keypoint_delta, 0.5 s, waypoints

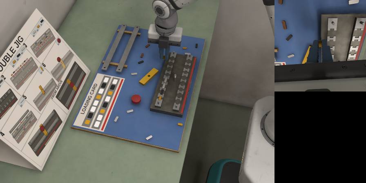R 68 923 918, -1 100 1, 98 1 -20, 7. Camera 991, -2 77 63, 100 3 0

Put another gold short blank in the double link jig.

R508507434507500497493500497
